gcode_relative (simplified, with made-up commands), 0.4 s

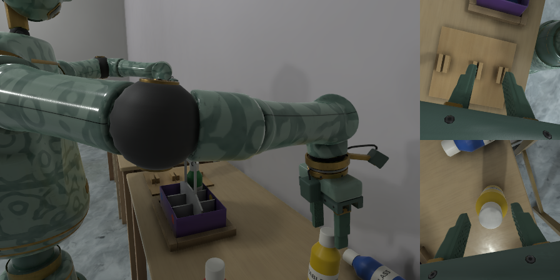R 580 -428 154, 17 -3 -99, -16 -99 0, 56. L 438 234 245, -1 -41 -91, -100 0 1, 36. Base. Camera 213 -737 438, 37 89 -26, 93 -38 1

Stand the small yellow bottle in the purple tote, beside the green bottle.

T1 G91 G1 X-0.3 Y0.3 Z-9.1
